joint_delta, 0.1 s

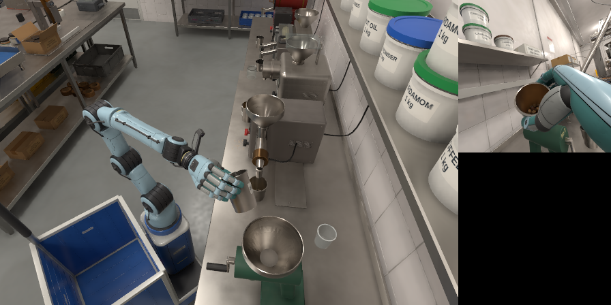R joints 72 -40 15 115 59 -12 -15, 389 -451 437, 53 -78 -35, -48 -61 63, 70, tips 18 11 148, 25 98 149, 4 101 149, -15 95 144, -33 95 130. Camera 59 -835 1084, 43 55 -71, 79 -61 0

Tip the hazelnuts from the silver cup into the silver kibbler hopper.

R570519532410428586511485t501535494i499480497m501488498r500494499l500500500
